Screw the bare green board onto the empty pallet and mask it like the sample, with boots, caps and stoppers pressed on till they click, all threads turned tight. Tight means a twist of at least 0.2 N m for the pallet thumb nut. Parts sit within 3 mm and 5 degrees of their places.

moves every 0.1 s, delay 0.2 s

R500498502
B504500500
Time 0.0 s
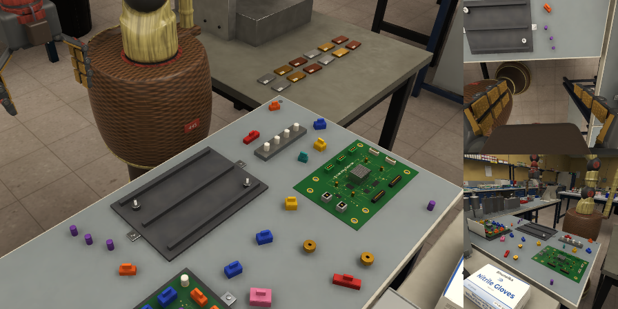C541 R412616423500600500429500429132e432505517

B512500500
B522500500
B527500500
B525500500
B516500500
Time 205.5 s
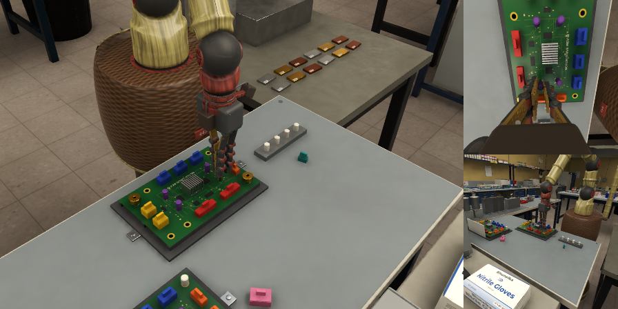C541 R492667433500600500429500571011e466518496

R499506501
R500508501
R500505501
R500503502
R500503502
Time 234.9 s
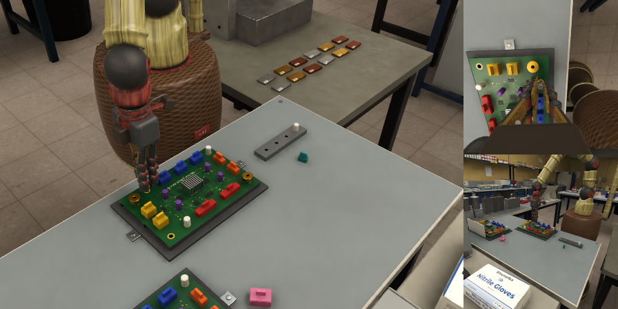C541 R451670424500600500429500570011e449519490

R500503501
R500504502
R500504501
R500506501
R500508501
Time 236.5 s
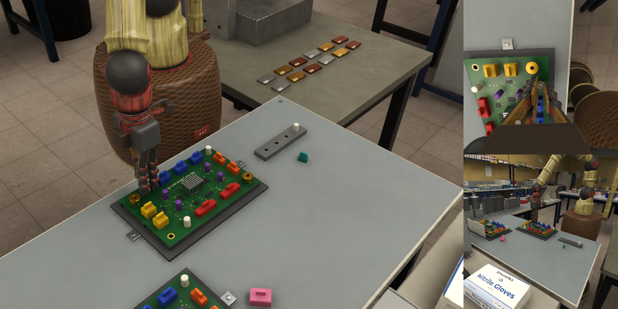C541 R451672424500600500429500570011e449521488

hold
R500496503
R500491502
R503484503500501500509
R512477508500502500500
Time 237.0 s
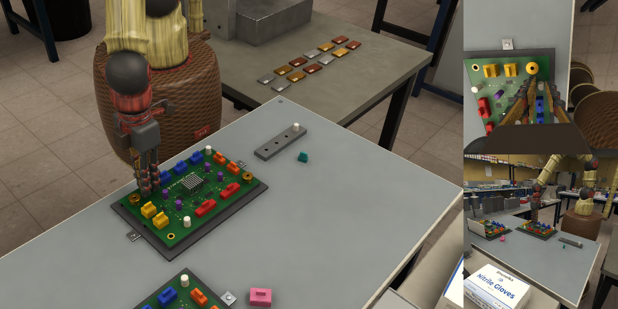C541 R451672424500600500429500570021e449520489

R523474516500504500500
R536477526500507500500
R546484532500510500500
R553492536501512500500
R555497536501513499500
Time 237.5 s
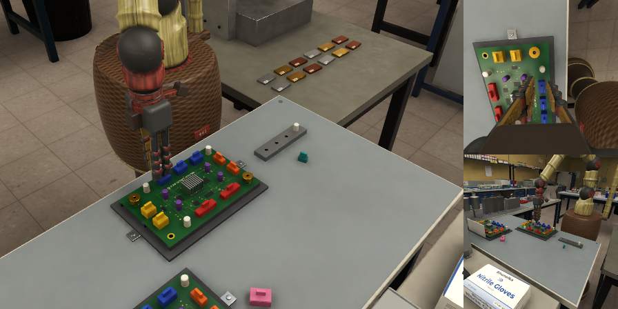C541 R459662430500600499433500574030e452515499

R555500537501513499500
R555499537500512499500
R555499538500512499500
R555499537500512499500
R555500538501513499500
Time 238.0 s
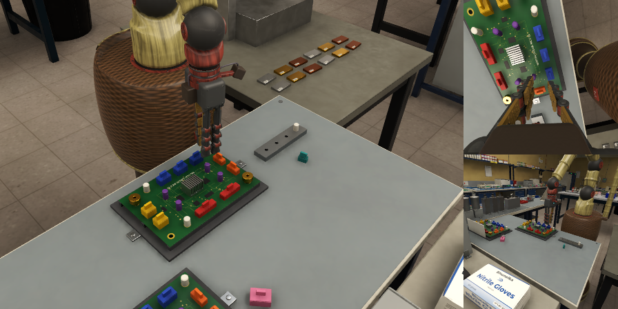C541 R487661447499600499451500587030e460512510

R555500537501513498500
R555499536501513498500
R554499536501512498500
R554501537501512499500
R553503536501512499500
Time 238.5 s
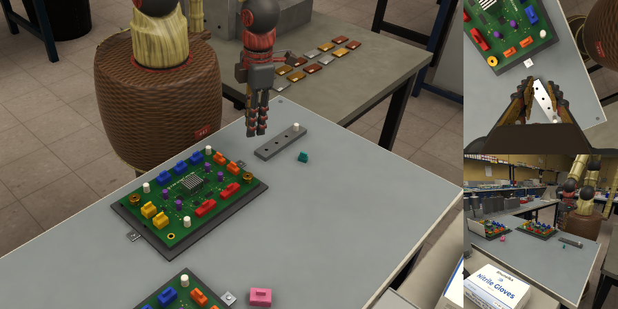C541 R515660466499600499471501596030e469511516

R547508531501511498500
R538513525501508498500
R524515516501505498500
R513513508501503499500
R504508503
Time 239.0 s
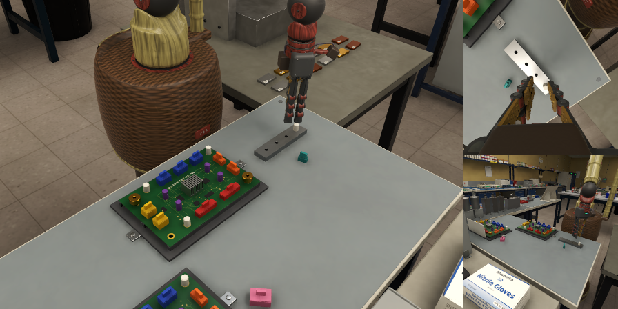C541 R539664483499600499489501599030e482515519

hold
hold
hold
hold
hold
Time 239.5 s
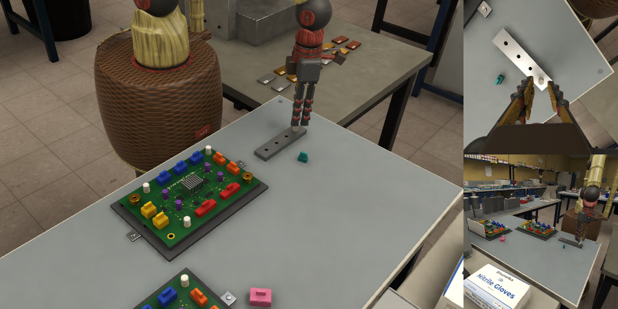C541 R543668485499600500492500600030e486517518

R498498499
R497498499
hold
hold
hold
R499505501
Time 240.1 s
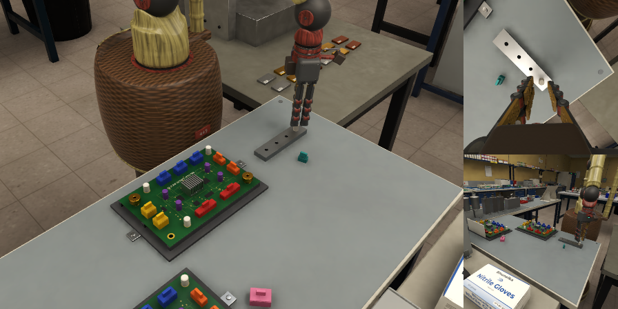C541 R543668485500600500492500600030e486517518

R498511501500500499477
R498515501
R498512500500500500470
R498507501
hold
R499499500
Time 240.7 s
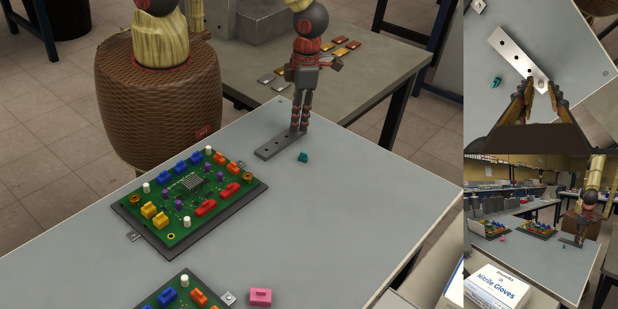C541 R543673485500600500492500600030e489519516

hold
hold
hold
hold
hold
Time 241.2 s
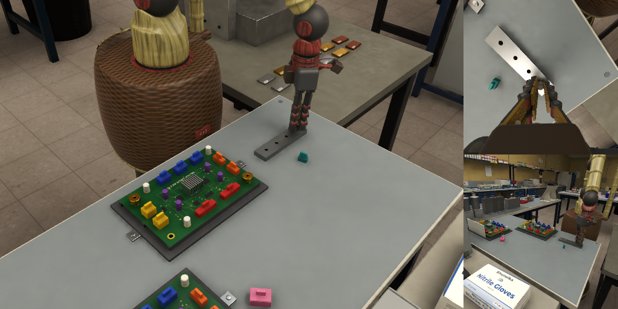C541 R543674485500600500491500600012e490520516

hold
R499497500
R499493500
R499487500
R498482500
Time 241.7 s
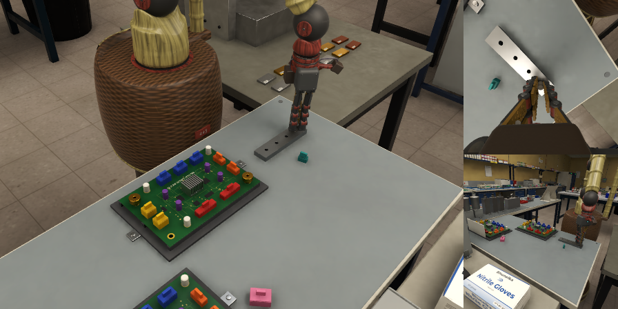C541 R543674485500600500492500600011e490520516

R497479499
R492473492
R485468483500501500500
R475471469
R465480459500502500500
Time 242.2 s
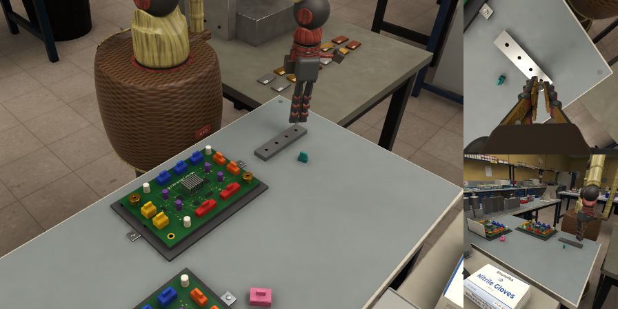C541 R542665484500600500492500600011e484516518

R460489451500503500500
R458496449500503501500
R457499448499503501500
R456500448499503501500
R456499448
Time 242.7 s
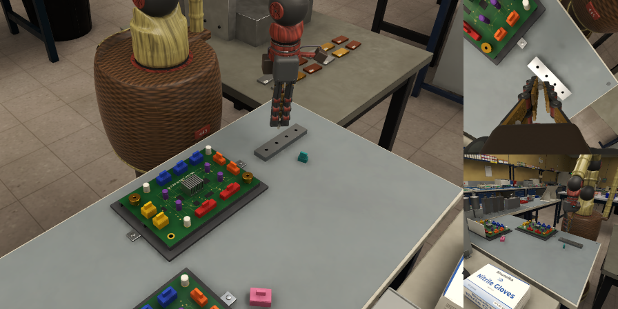C541 R526656463501600501495499600011e473512514

R456499447499502501500
R456499447499503501500
R457499447499503501500
R457500448499503501500
R457500448499503501500
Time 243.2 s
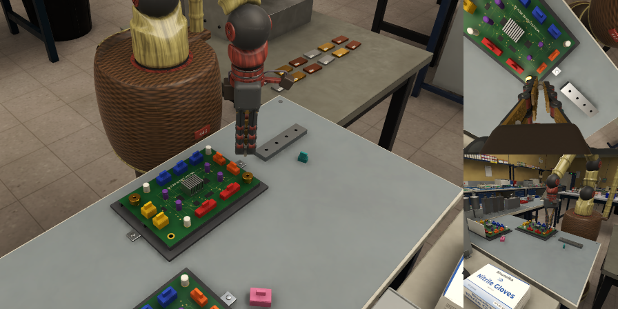C541 R506656440501600501499499600011e468514502

R457500448499503501500
R457500447498503501500
R458503449499503501500
R460508451499502501500
R467516459499502501500
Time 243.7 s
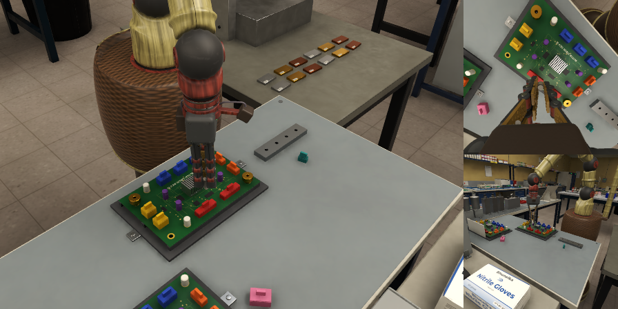C541 R483657410501600501505499600011e461520487

R475522470
R486522484
R494517494
R499510500
hold
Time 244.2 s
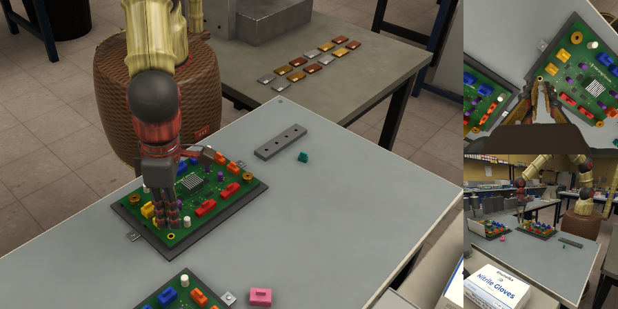C541 R468665391501600501508499600011e456529472

hold
hold
hold
hold
R501498502
hold
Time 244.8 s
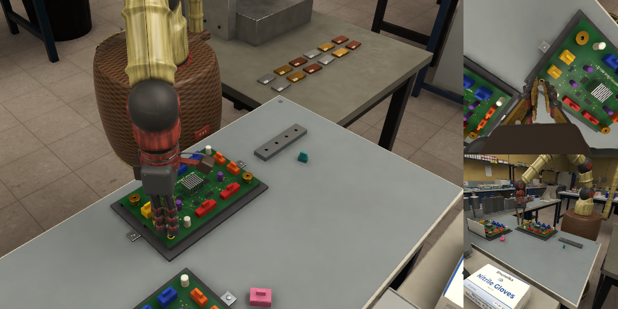C541 R467668391500600500508500600011e457531470

hold
R500498502
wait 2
R500499502
R499501503
R499503503
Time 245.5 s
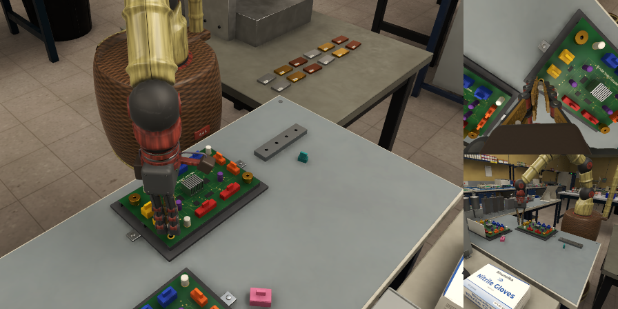C541 R468668391500600500508500600011e457530471

R499504503
R500503502
R500503502
R500504502
R500504501
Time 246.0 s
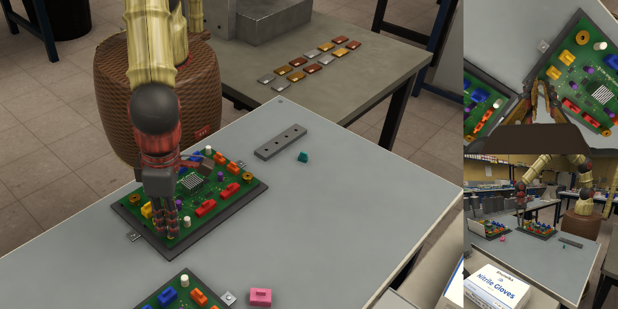C541 R467670392500600500508500600011e457531470

R500504501
R500504502
R500506502
R500508502
R500509502
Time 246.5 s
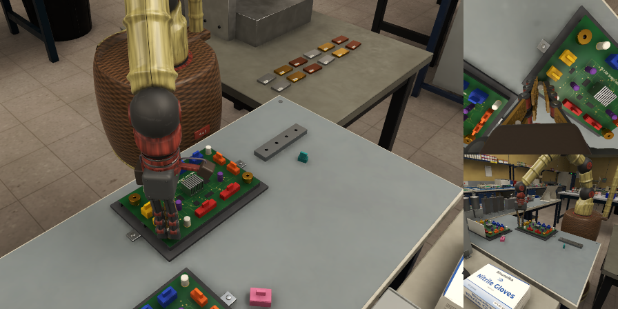C541 R468671392500600500508500600011e457532469

R500512502
R500513502
hold
hold
R500506502
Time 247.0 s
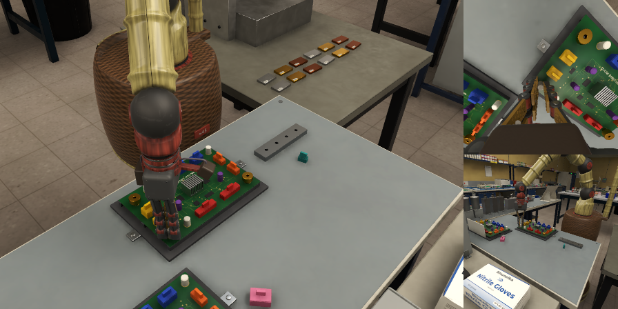C541 R468672392500600500508500600011e457533468

R500500502500500500510
R499499502
hold
hold
hold
hold
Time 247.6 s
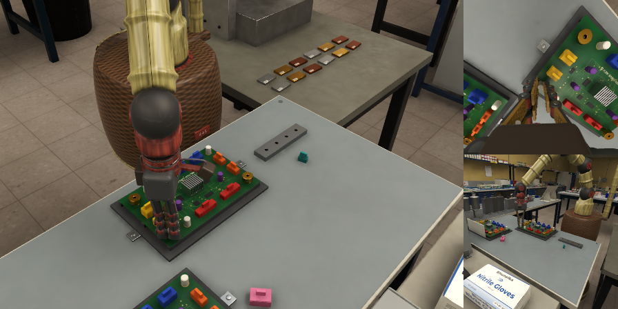C541 R468672392500600500508500600011e457532469

hold
hold
R501496502
R501491502
R500482501
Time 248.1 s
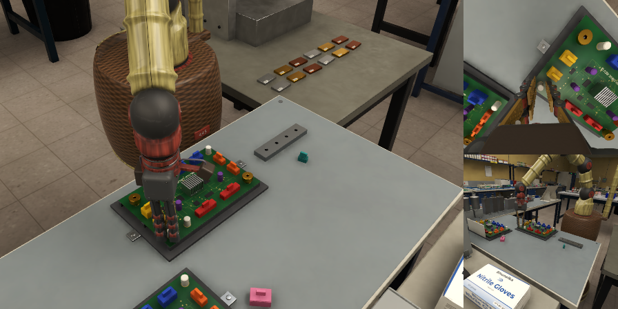C541 R467672392500600500508500600021e457532469

R500467501
R499453501
R496443503
R489442507500500500540
R477451512500500500540
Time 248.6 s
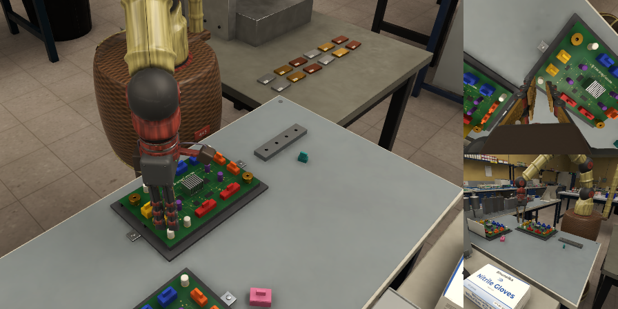C541 R468660392500600499508501600021e456527475

R466463517501500500540
R458479520501500500540
R458490520501500500540
R467498517501500501540
R479499511500500501540
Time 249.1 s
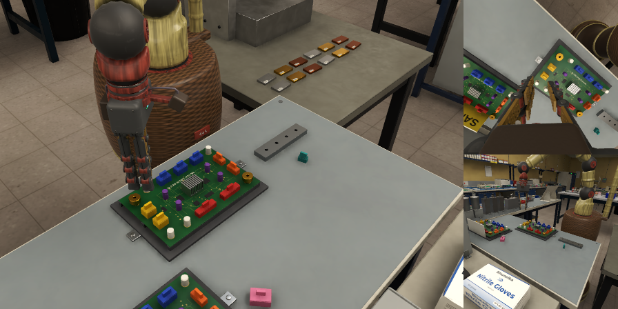C541 R455639398501600499508501600034e450516488

R491499506500500501540
R497499503500500500540
R499498502501500500540
R499498502500500500540
R500498502500500501540
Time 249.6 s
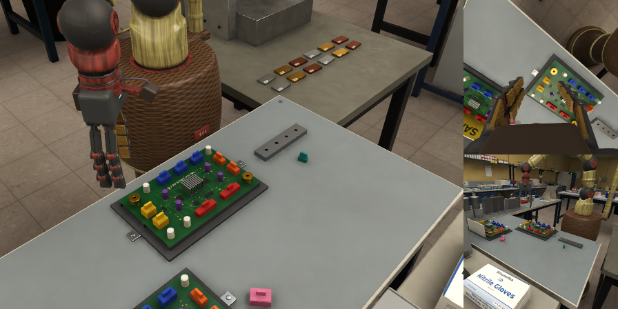C541 R445639402500600499508500600078e446514492

R500498502500500500536
R501498501500500500500
R500499501
hold
hold
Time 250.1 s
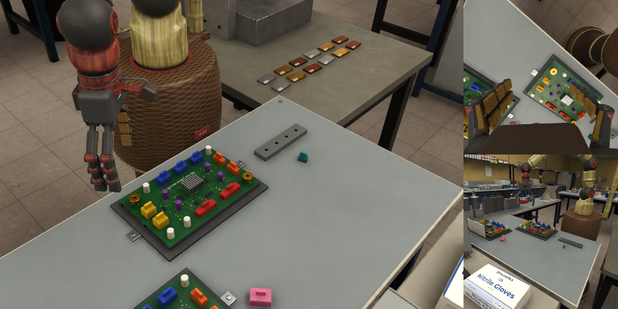C541 R445639402500600500508500600122e446514491

hold
hold
hold
hold
hold
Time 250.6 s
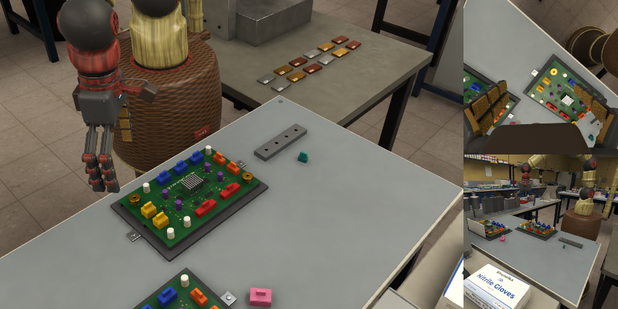C541 R445639402500600500508500600132e446514491

hold
hold
hold
hold
hold
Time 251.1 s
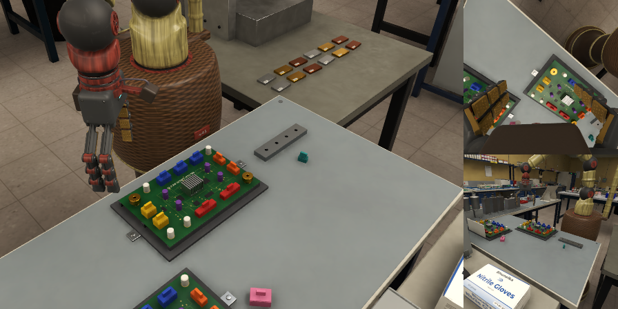C541 R445639402500600500508500600132e446514491

done
